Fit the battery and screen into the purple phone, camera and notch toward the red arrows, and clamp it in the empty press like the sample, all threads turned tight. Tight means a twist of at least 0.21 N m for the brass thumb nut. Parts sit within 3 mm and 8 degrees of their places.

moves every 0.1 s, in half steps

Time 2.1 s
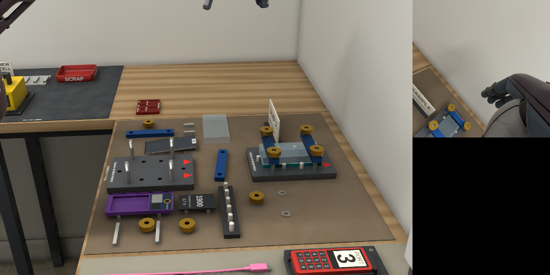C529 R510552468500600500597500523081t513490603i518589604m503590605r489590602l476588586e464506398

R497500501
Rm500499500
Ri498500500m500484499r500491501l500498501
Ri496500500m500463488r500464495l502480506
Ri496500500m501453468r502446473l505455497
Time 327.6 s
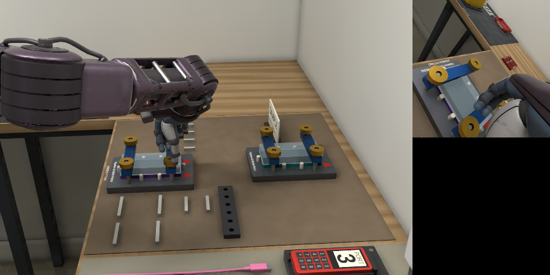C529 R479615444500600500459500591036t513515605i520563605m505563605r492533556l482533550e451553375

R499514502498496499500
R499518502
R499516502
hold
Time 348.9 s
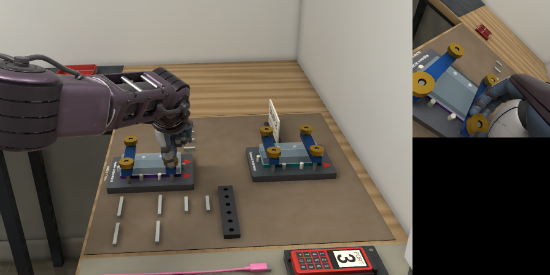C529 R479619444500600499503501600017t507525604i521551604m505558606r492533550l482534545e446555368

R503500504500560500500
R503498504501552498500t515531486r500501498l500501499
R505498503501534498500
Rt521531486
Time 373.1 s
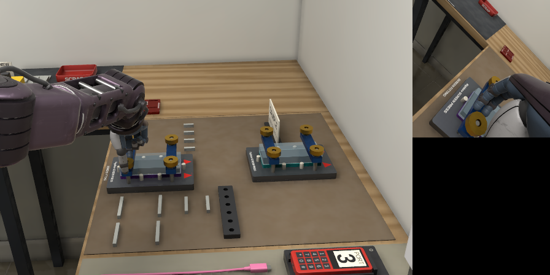C529 R458619442500600499481501598035t513515604i520563606m505563605r492534555l482533550e441556362

R498498504503434499500
R498498504
hold
R497498501500500500500t500505500i500494500m500495500
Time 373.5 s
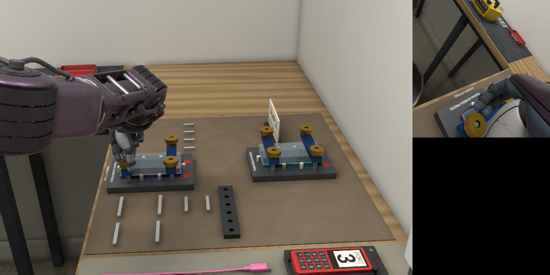C529 R458619443500600500454500589035t513515604i520563606m505563605r492534555l482533550e445556366

hold
Ri500494500m500495500
Rt500504500i500493500m500495500
Rt500504500i500494500m500495500
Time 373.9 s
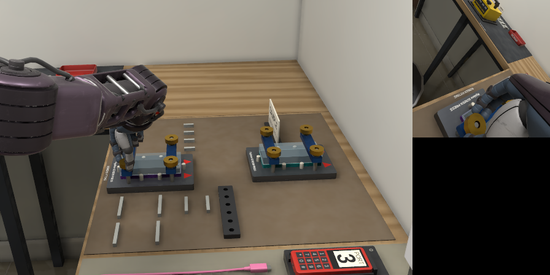C529 R458619443500600500454500589024t513520604i520556606m505557605r492534555l482533550e445556366

Rt500504500i500493499m500497500
R500500500t500505499i499495499m500497499
Rt501517495i498490497m500492497r500500498l500500498
Rt503528489i497485494m499486494
Rt503530487i497483493m499484493r500500497l501500498
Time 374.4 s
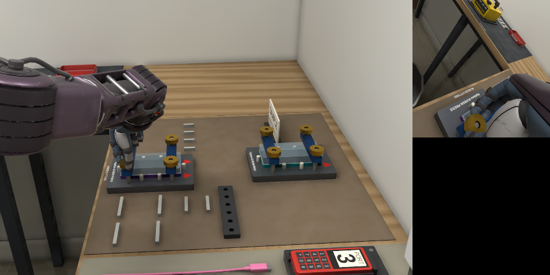C529 R458619443500600500454500589019t513523604i520553606m505556605r492534554l482533548e445556366

R499500502500504500500t503531486i497481492m499483492l501501498
R501500503500522500500t503530487r500500498
R501500503500544500500i497482493r500500498l500500498
R501500503498558499500r500500498l500500498
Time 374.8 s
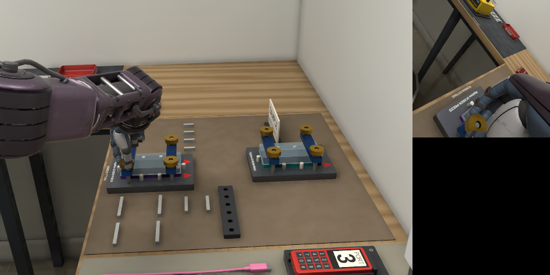C529 R458619443500600500466500594017t511523604i521551605m504556605r492534552l482534546e443556364

R501500503498564499500
R501500503500564500500t508530487i495484494m500482492r500500498l500500498
R501500503500564500500t509527489i495485494m501484493r500500498
R503500504500562500500t512530487i495484493m501482492r500501498l500501498
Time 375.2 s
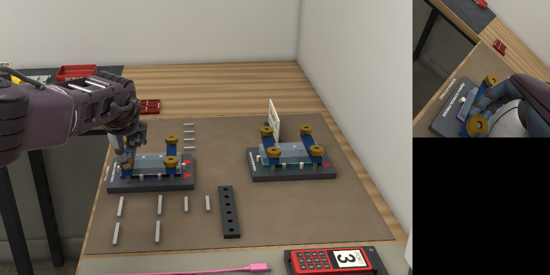C529 R458619443500600499501501600016t505524603i521550605m504556605r492534549l482534544e439556360

R505500503500560500500t516530487m500481491
R505498503501542498500t518530487i496486494
R508498502t521530487m499480491r500501499
Rt524531486
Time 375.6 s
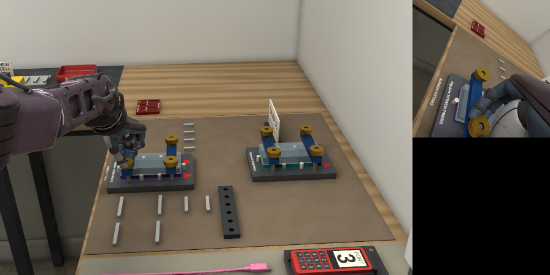C529 R457619443500600500532500595014t500525602i520547604m505557606r492535548l482535543e437557359

hold
Rt526531485m497479490r499501499
Rt514517496i498494498m498489496r500501500
Rt499500500i499500500m500499500r500499500
Rt500498500i500502500m501502500r500499500
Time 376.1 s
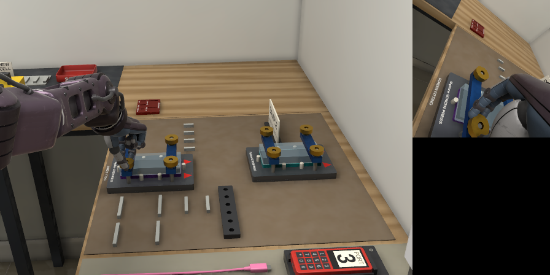C529 R457619443500600500533500595016t499524602i521548605m507558606r492535547l482535543e437557359

Rt500496500i500504500m501504500
Rt505490501i500513500m500509500r500500502l500500501
Rt509490501i500515499m499508499r500499503l501498502
Rt510493501i499515499m498503499r500499506l500498504
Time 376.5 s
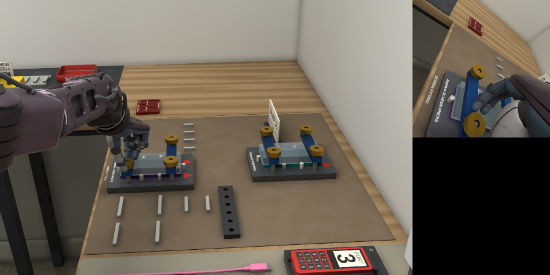C529 R459619443500600500533500594037t505515603i522562605m507566605r492534549l482534544e437556359

Rt508498501i498506500m498499499l500499503
Ri498500501m499498500l500500502
Rt503501501i499497501r500500502l500501503
Rr500500502
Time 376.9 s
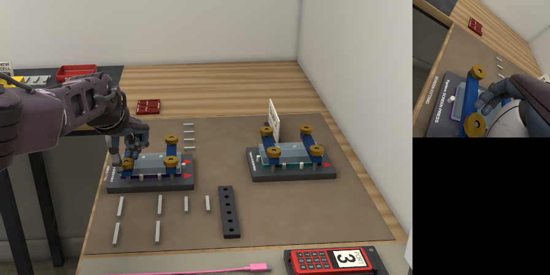C529 R458619443500600500534500594038t512514604i520565606m506564605r492534554l482533548e437556359

Rl500500501
Rl500500501
Rl501499501
hold
R499498502t500502500i500498500
R497484505500494500500t500501500i500499500m500499500
R497470512500488500500
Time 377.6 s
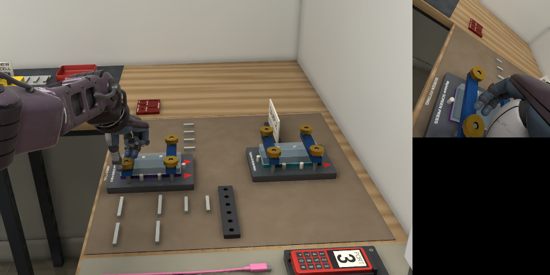C529 R458618443500600500533500595035t512516605i520563606m506564605r492533555l482533550e437556359

R497468521500476500500
R498476528500466500500
R498486532500460500500
R498492532500460500500
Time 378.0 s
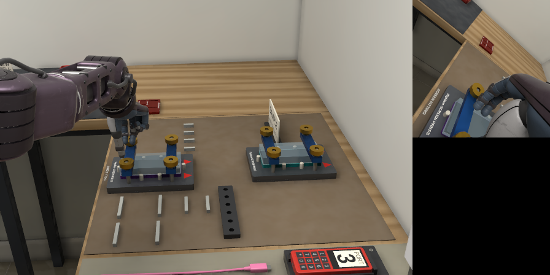C529 R458613448500600500513500599035t512516605i520563606m506563605r492533555l482533550e441555362

R498494532500460500500
R498496532500460500500
R497498534500458500500
R496500533500458500500
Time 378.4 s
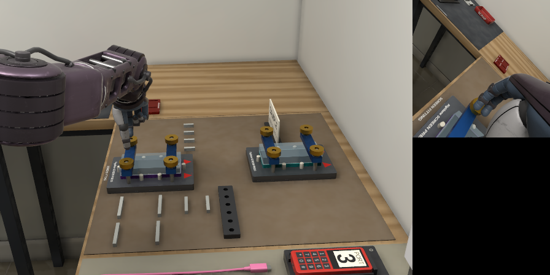C529 R458612454500600500483500599035t512516605i520563606m506563605r492533555l482533550e447554369

R496502531500460500500
R496504531500460500500
R498506532500460500500
R497506534500458500500
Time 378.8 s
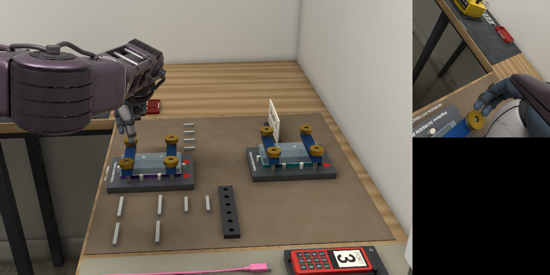C529 R458613460500600500461500592035t512516605i520563606m506563605r492533555l482533550e453555377

R496510531500460500500e529492551
R496512527500464500500e526488549
R498508519501478498500e513492533
hold
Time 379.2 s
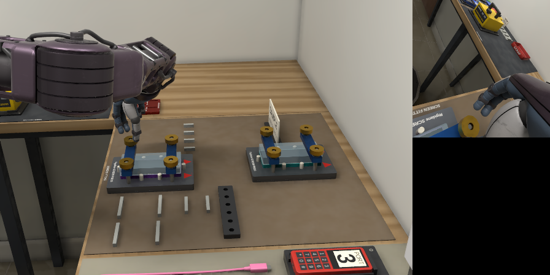C529 R457615465500600500440500580035t512516605i520563606m506563605r492533555l482533550e458554386

R497500501500498500500
hold
R497500501500500500500
R499504502
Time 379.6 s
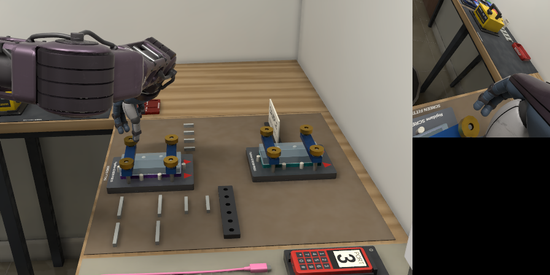C529 R457615465500600500440500580035t512516605i520563606m506563605r492533555l482533550e458555386

R499510502500498500500
R498516499
R498516499
R498512499
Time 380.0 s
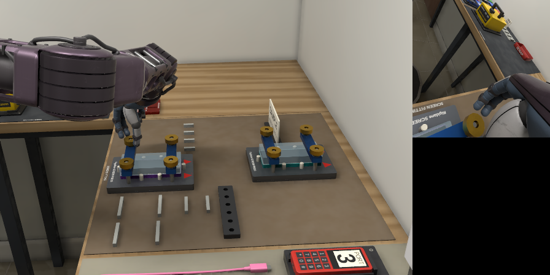C529 R457618465500600500439500579035t512516605i520563606m506563605r492533555l482533550e458556387

R499506502
hold
hold
Rt500505500i500494500m500495500
hold
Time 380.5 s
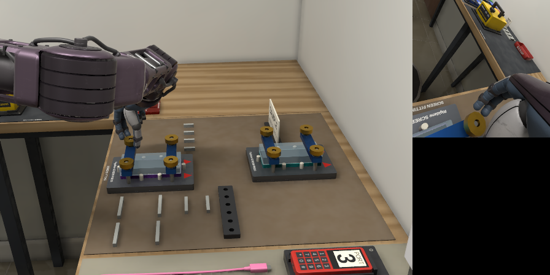C529 R458619465500600500439500579035t512516605i520563606m506563605r492533555l482533550e458556387

Rt500505500i500494500m500495500
Rt500505500i500494500m500495500
Rt500505500i500496500m500495500
Rt500503500i500499500m499500500
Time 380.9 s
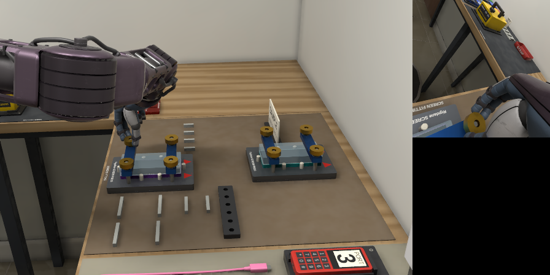C529 R457619465500600500439500579023t512521605i520556606m506557606r492533555l482533550e458556387

Rt501512497i499492498m499495498r500500499l500500499
Rt502523491i498486495m499489495r500500498l500500498
Rt504531486i497481493m500485493r500500497
R497500501l501500498
R497500501500520500500t504531486i497481493m500485494r500500498l501500498
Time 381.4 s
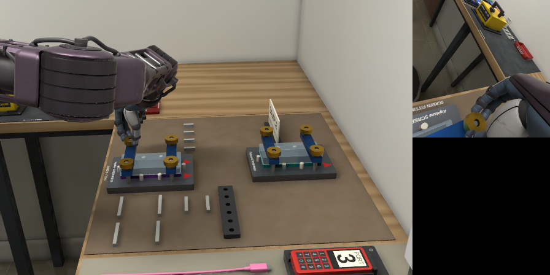C529 R458619465500600500439500580019t512524604i520556606m506556605r492533552l483533547e458557387

R497500501498558499500r500500498
R497500501498586499500r500500498l500500498
R497500501501592498500
R497500501500588500500t508530486r500500498l500500498
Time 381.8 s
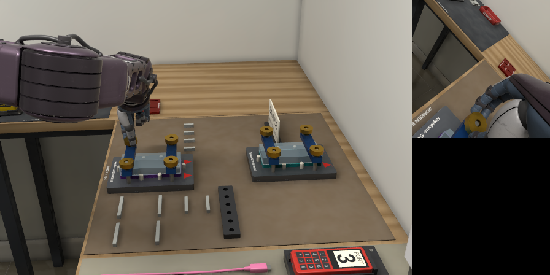C529 R457619465500600499487501599018t508525604i521554605m506556605r492533550l482533545e455554381

R497500501500588500500
R499500502500594500500t511530486m498484493r500501498l500501499
R501500503500602500500e496560498
R501500503500608500500
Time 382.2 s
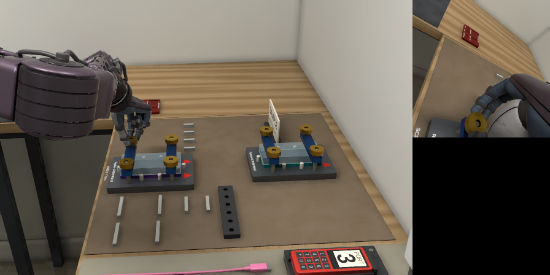C529 R457619465500600499538501592018t508525604i521554605m505556605r492534548l482534544e454558378

R501500503500610500500e521544550
R501500503500606500500t511530486i497481493r499501499l500501499e535500580
R501500503499576497500e534478569
R502500501499538497500
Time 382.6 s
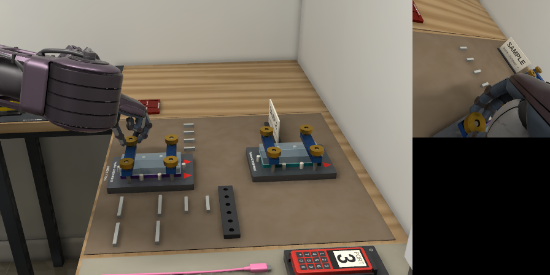C529 R457619465500600501588500548017t509524604i522553605m504555605r491535548l482535543e459561389

R499500502498512499500
hold
R499500502t511532485m500487494r500501499
Rt507520493i496489496m500492497
Rt501504500i499498500m500498500r500500501
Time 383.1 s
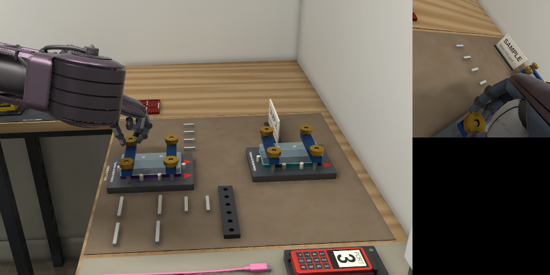C529 R457619465500600500589500546017t510524604i523553605m505554605r491535547l482535543e459561391

Rt500498500i500502500m500502500r500499501
Rt500497500i501504500m500504500
Rt501493499i501509499m500508499r500500501l500500501
Rt503492500i499509500m500509500r500500502l501498502
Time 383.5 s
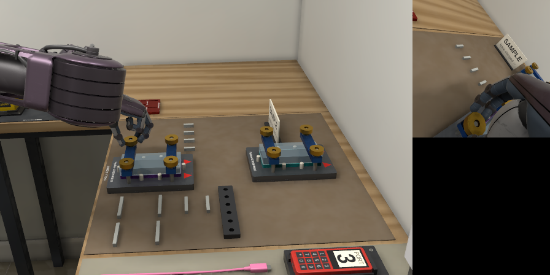C529 R457619465500600500589500546026t509519604i523558605m505559605r491535548l482535543e459561391

Rt503495500i498506500m500504500r500499505l500499504
Ri497501500r500500504l500499503
R497498501500486500500t501501500r500500502e497486488
R497500501500448500500r500500502l500500501
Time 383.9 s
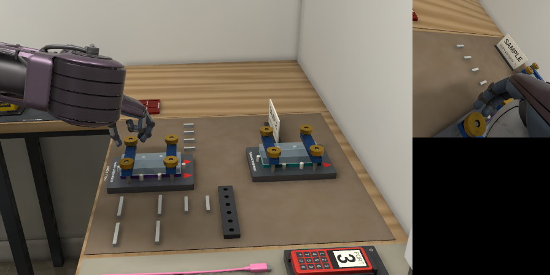C529 R457619465499600500588500548036t512515604i520563605m505563605r492534552l482533547e459560391

R498498499500412500500l500500501e474464437
R499500497500394500500l500500501
R498498499500394500500r500500502l500500501
R499498502502404501500l501500501
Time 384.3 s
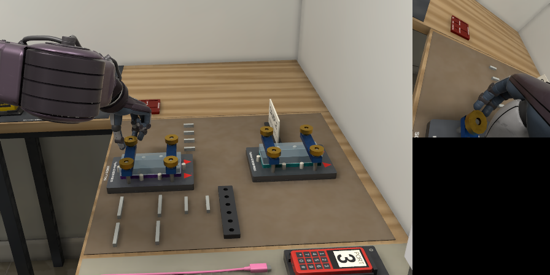C529 R457619464500600498543502590035t512515604i520563605m505563605r492534554l481533548e455553381

R498498504502416501500l501500501e500448504
R501498503503422499500e505460518
R502498501501426498500l500500501e505494509
R501498503500428500500e505530503
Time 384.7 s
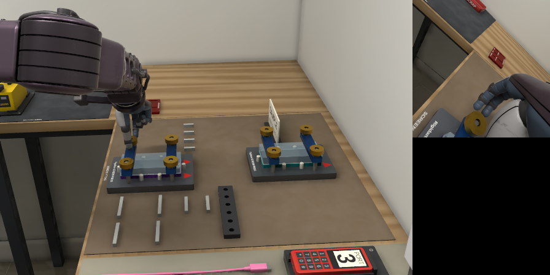C529 R457619465500600499498501600035t512515604i520563605m505563605r492534555l482533549e455547382

R497500501500422500500
R496498500502408501500
R495498502502412501500
R495498502502444501500
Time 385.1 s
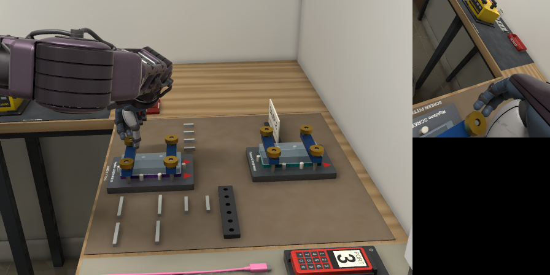C529 R458619465500600500442500581035t512515604i520563605m505563605r492534555l482533550e458554387

hold
hold
R497498501t500505500i500495500m501496500
hold
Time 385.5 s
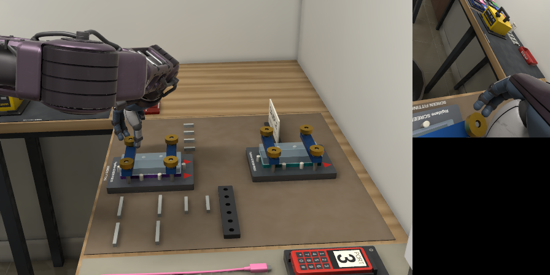C529 R457619464500600500434500575033t512516604i520562605m505562605r492534555l482533550e459555388

Ri500495500
Rt500503500i500495500m500496500
Rt500503500i500495500
Rt500503500i500495500m500496500
Ri499498500m500499500
Rt502515496i499492498m499494498r500500498l500500499
Rt503527490i498487495m499488495l500500498
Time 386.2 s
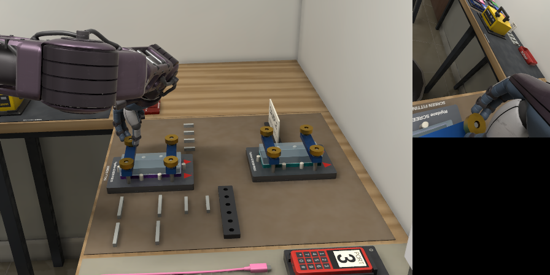C529 R457619465500600500434500576022t512522604i520555606m505557605r492534555l482533549e459555388

Rt504530487i498484494m499486494r500500497l501500498
R499500502500508500500t504531487i497482494m500485494l501501498
R499500502500526500500t504530487i497483494r500500498l501501498
R499500502500542500500r500500498
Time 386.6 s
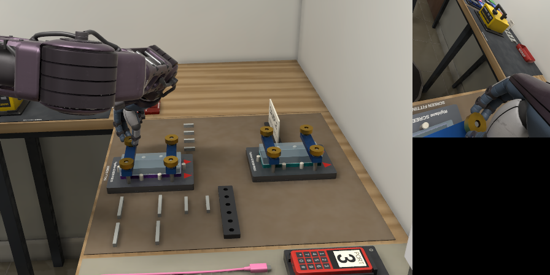C529 R457619465500600500439500580019t511523604i521554606m505556605r492534552l482534547e458555387

R499500502500550500500t505530487r500500498l500500498
R499500502500552500500e489478477
R499500502500552500500t508527489i497485494m499486494r500500498l500500498
R499500502498552499500t510530487i497484493m498485493r500500498
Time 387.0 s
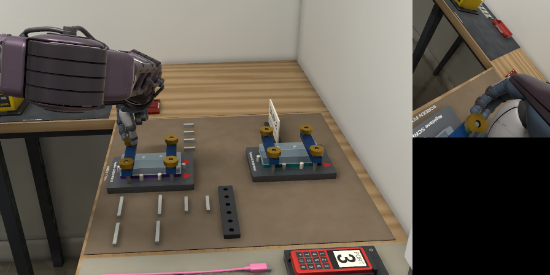C529 R457619465500600500469500595018t508524604i521554605m506556605r492534550l482534545e456551383

R499500502498552499500i497484494l500500498
R499500502500552500500t511530487r500501498l500501499
R499500502500552500500m500486494
R499500502500544500500
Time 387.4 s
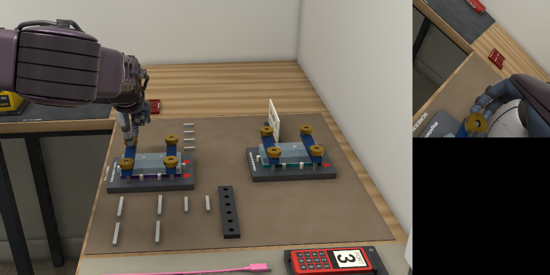C529 R457619465500600500498500600018t509524604i521554605m504555604r492534548l482535543e455549381

R499498502500526500500
Ri496483493r500501499
hold
R499500502500502500500
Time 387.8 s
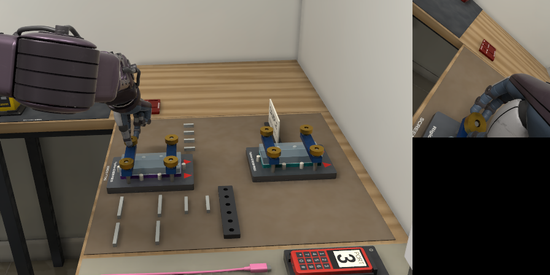C529 R457619465500600500513500599018t510524604i521554605m504555604r492536547l482535543e454550380

Rt511530486r499501500
hold
R499500502500502500500
R497500501500518500500
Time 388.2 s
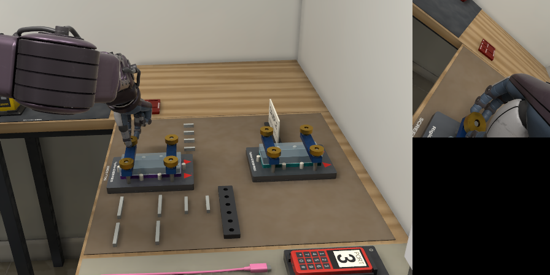C529 R457619465500600500514500599018t511524604i521554605m504555604r491536547l482535543e454551380

R496500503498538499500
R496500503498552499500
R496500503500552500500i496481493
R498500504502536501500
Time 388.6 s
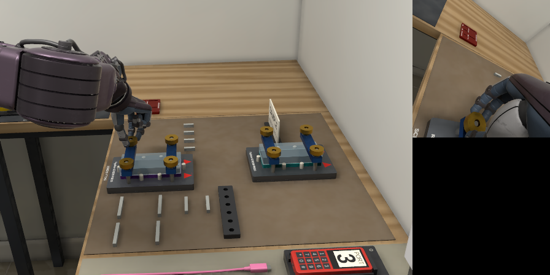C529 R457619465500600500544500590018t512524604i521554605m504555604r491536547l482535543e454555380

R498500504500518500500
hold
hold
hold
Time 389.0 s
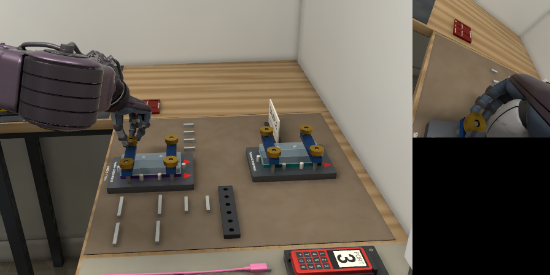C529 R457619465500600500548500588018t512523604i521554605m504554604r491536547l482535543e455556380

R497500501500522500500
R497500501500544500500e509510519
R498500504500560500500
R498498504500558500500
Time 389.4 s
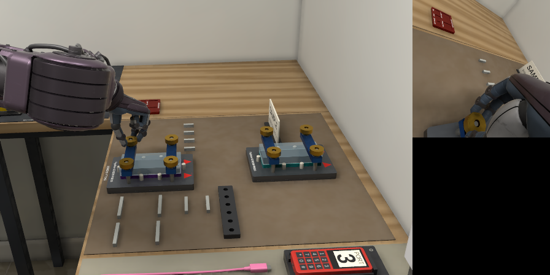C529 R457619465500600500566500575018t512523604i521554605m504554604r491536547l482535543e456558383

R498498504500540500500
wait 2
Rt512531486m500487495
hold
Rt507517495i498491497m500493498
R499500502500502500500t499500500i500499500m500500499
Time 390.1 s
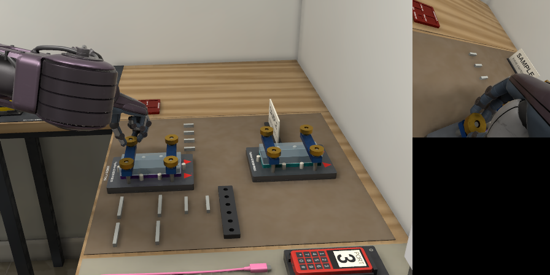C529 R457619465500600500578500563019t509523604i521554605m504555605r491536547l482535543e458559386

Rt500498500i500502500m500502500
Rt500496500i500504500m500504500
Rt502493500i500510500m500509500r500500501l500500501
Rt504493500i499509500m500507500r500500503l500499503
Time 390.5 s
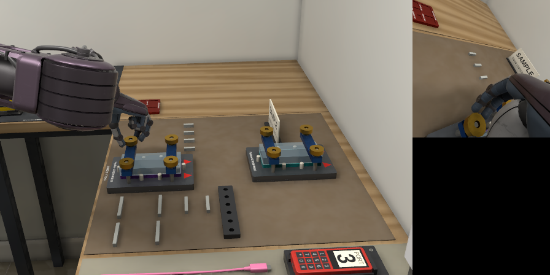C529 R457619465500600500578500562028t509518604i521558605m504560605r491536547l482535543e458559387

Rt503496500i499505500m501503500r500499503
Rt502500500r500498505l501498504
R497500501500478500500r500499503l500500503
R498500499500440500500r500500503l500500501
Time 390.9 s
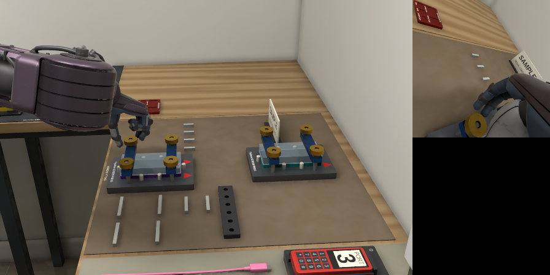C529 R457619465500600500576500565035t512515604i520563606m505563605r491534552l482533548e457559386

R499500497498408499500r500500502l500500501e480462453
R496498498500394500500
R497498501502398501500r500500501
R501498503502410501500r500500501l501500501e504442515
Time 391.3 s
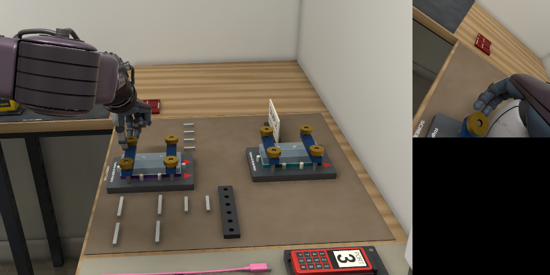C529 R457619465499600499515501599035t512515604i520563606m505563605r491534554l482533549e455551380

R504498502501422498500e507472514
R504498502501422498500e506520507
R497498501500412500500r500499501l500499501
R496500500501400503500
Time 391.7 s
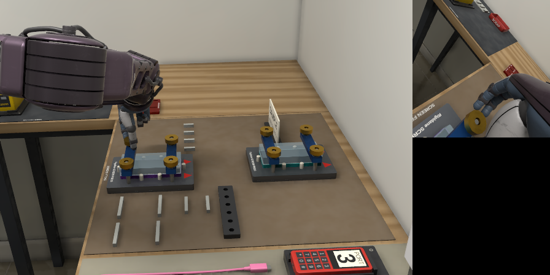C529 R458619464501600499462501593035t512515604i520563606m505563605r491534555l482533550e456552383

R495498502502392501500
R495498502502402501500
R496498503502436501500
hold
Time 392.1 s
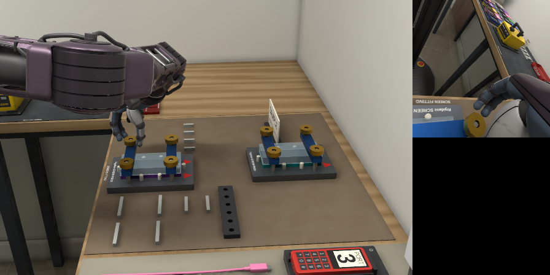C529 R457619465500600500420499560035t512515604i520563606m505563605r491534556l482532550e460557392

R498500499
Rt500505501i500494500m500496501
hold
Ri500494500m500495500
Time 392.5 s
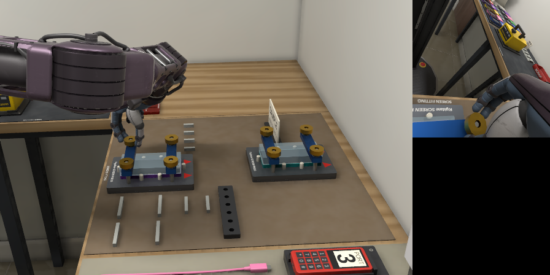C529 R457619465500600500420499560028t512519605i520559606m505560606r491534556l482532550e460557393

Rt500506500i500494500m500494500
Rt500506500i500494500m500494500
Rt500502499i500498499m500498499
Rt502515496i498493498m500493497r500500499l501501499
Rt503527489i498487495m499488494r500500497l501500498
